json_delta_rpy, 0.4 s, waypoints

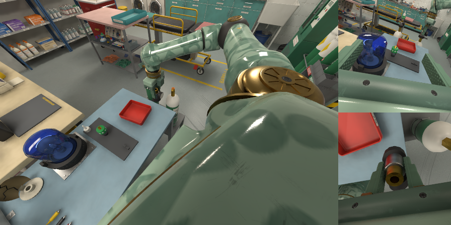R 419 -353 131, 0 1 -100, 17 -98 -1, 33. L 426 266 238, 41 -91 -7, -91 -42 4, 110. Base. Camera 90 -57 573, 36 -45 -82, -78 -63 0

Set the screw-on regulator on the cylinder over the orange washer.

{"right": {"position": {"x": -5.8, "y": -106.0, "z": -10.4}, "rotation": {"roll": -0.3, "pitch": -0.3, "yaw": -0.4}, "grip": 0.16}, "left": {"position": {"x": -0.2, "y": 0.2, "z": 0.0}}}
